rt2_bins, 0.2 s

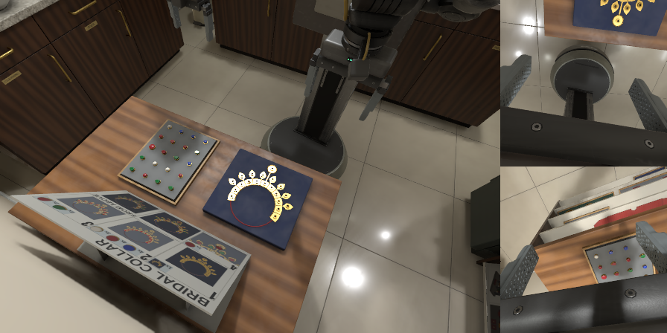R 439 -357 273, 0 0 -100, 0 100 0, 110. L 553 115 333, 0 0 -100, 0 -100 0, 110. Base. Camera 962 156 679, -45 -26 -85, -53 85 3

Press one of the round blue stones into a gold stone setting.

0 128 128 128 128 128 128 0 128 128 128 128 128 128 0 128 128 128
